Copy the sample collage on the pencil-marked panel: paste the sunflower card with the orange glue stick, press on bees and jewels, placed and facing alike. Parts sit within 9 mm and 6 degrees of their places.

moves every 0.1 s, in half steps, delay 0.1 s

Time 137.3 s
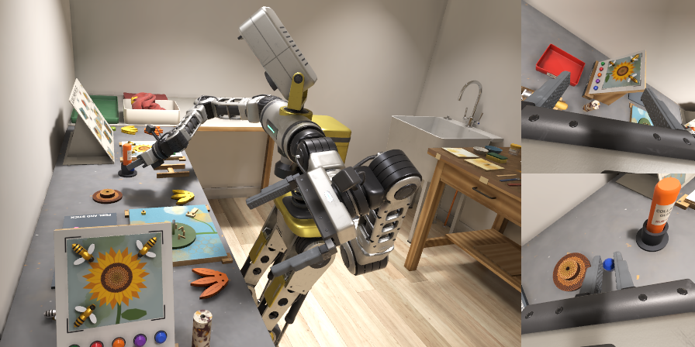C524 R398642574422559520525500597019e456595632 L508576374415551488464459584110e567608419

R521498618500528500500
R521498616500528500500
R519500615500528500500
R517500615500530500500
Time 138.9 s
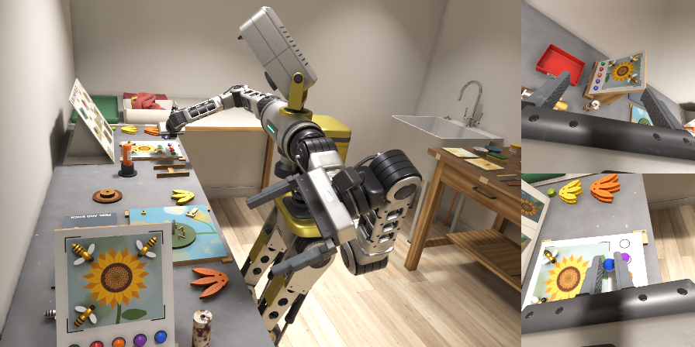C524 R406645675464560572589500545019e489586662 L508576374415551488464459584110e567608419

R500534562502516500500e479504490
R498544525500506500500
R499542504
R500534500500500500500
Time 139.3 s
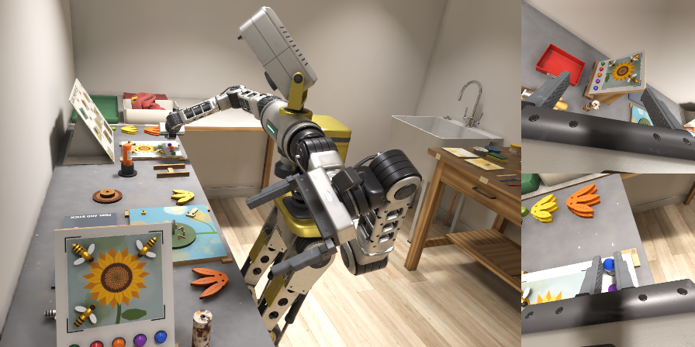C524 R406651690473559576594500534019e485587660 L508576374415551488464459584110e567608419

R500520500
R500506498500500500510
R501504498500500500508
R500500500
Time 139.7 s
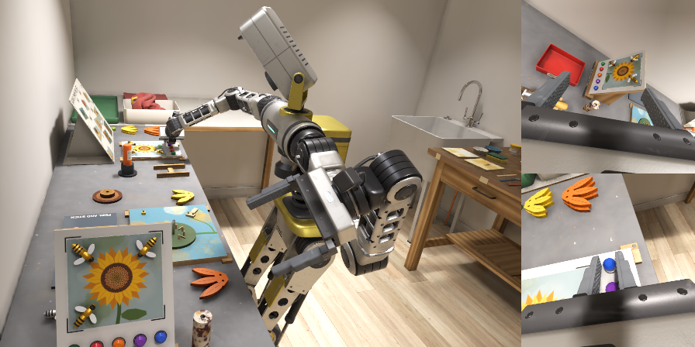C524 R406656690473559576594500534029e484589659 L508576374415551488464459584110e567608419

R500484500
R500470500
R500476498
hold
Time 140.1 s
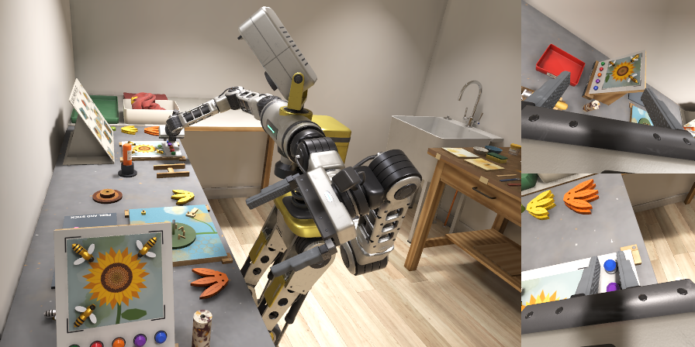C524 R406653690473559576594500534027e485588660 L508576374415551488464459584110e567608419

R500498498
R500500500500500500474
hold
hold
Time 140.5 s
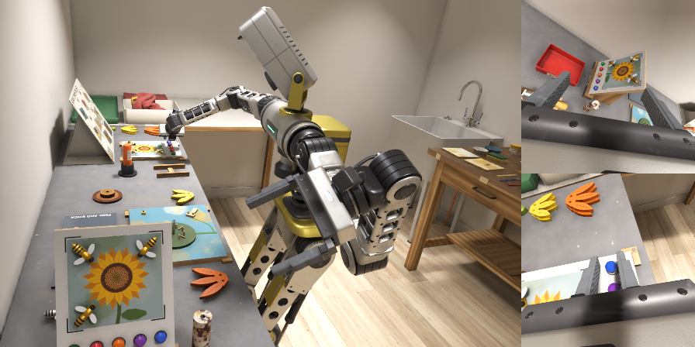C524 R406652690473559576594500534016e485588660 L508576374415551488464459584110e567608419

hold
R500502500
R500514500
R500524500
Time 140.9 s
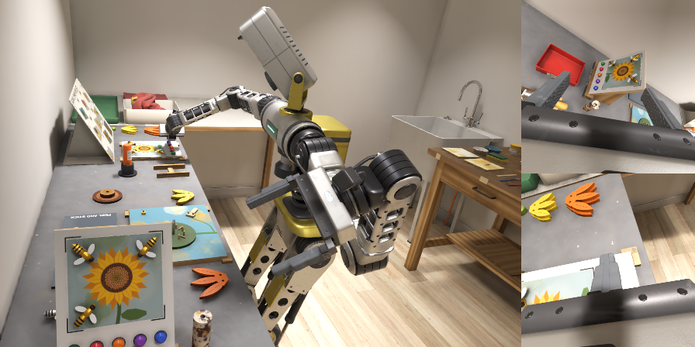C524 R406652690473559576594500534000e485588660 L508576374415551488464459584110e567608419

R500520500
hold
hold
R500490500
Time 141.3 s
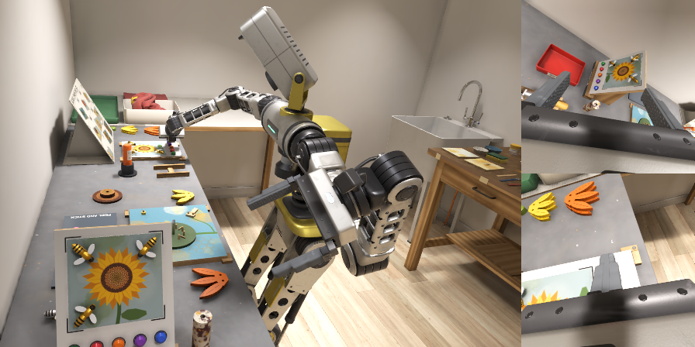C524 R406653690472557577594500534000e484588659 L508577374415551488464459584110e567608419

R500460500497498497540
R489428513498492500540
R480416519500484500540
R469416528500478500540
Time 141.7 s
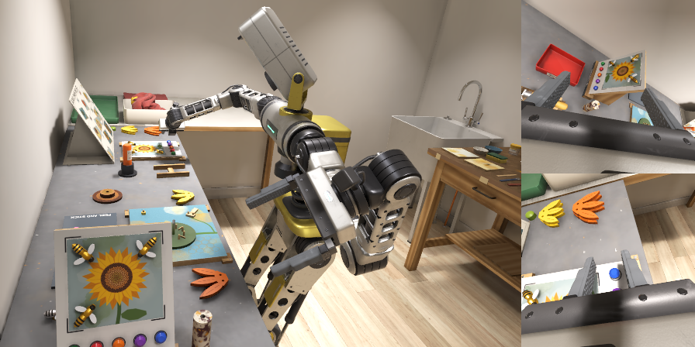C524 R405643691469559575593500538051e487586661 L508576374415551488464459584110e567608419

R465420533500474500540
R463422535500472502520
R463424533502470501500
R468434530502474501500
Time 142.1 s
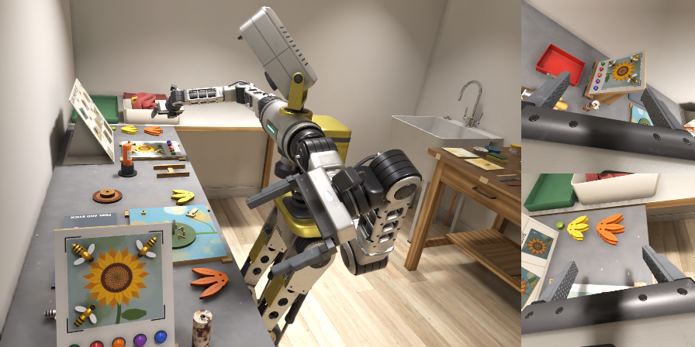C524 R397626698455559568584500555100e493583663 L508576374415551488464459584110e567608419

R475448524500480500500
R487472513500488500500
R495490503
hold
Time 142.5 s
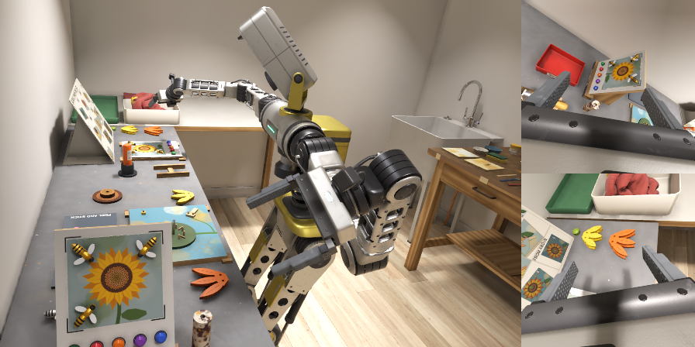C524 R393617702447558562576500565100e494582664 L508576374415551488464459584110e567608419

hold
hold
hold
R500502500
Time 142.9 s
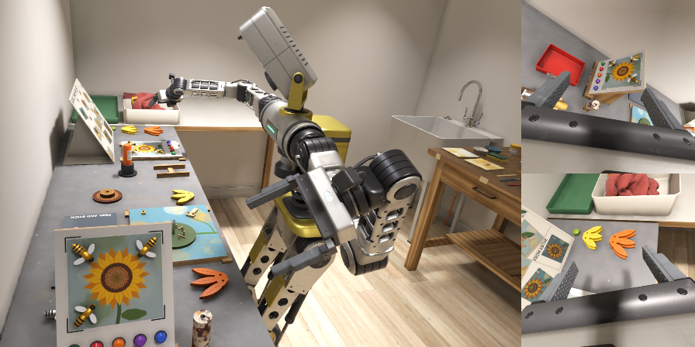C524 R393617702447558562576500565100e494582664 L508576374415551488464459584110e567608419

hold
R500502500
hold
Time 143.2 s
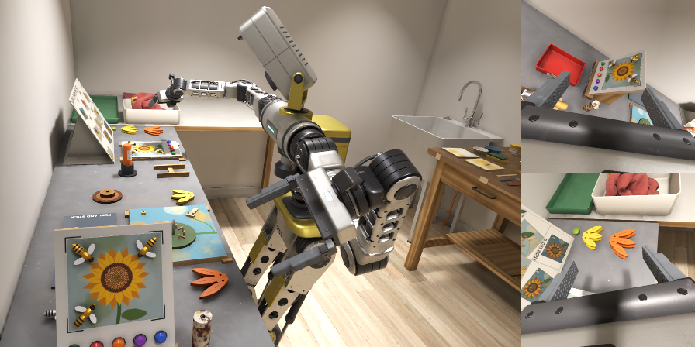C524 R393617702447558562576500565100e494582664 L508576374415551488464459584110e567608419

hold
hold
hold
hold
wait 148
done
